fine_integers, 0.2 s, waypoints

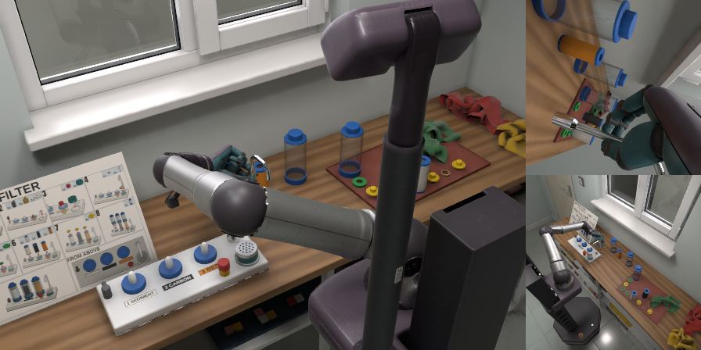R 499 106 1004, -43 -78 -45, 89 -45 -8, 5, tips 14 36 124, 23 57 125, 6 57 125, -10 43 56, -22 42 51. Base. Camera -507 595 1868, 70 -37 -61, -49 -87 -4
49897,10603,100372,19526,12668,-12590,541,1438,3633,12409,2310,5661,12500,632,5688,12455,-998,4254,5592,-2187,4183,5076,0,0,0

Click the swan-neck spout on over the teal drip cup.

49584,14994,99380,19918,12091,-12429,0,1530,4999,11883,2267,5064,12237,579,4930,12089,-1048,4207,5650,-2116,4103,5141,0,-8,0
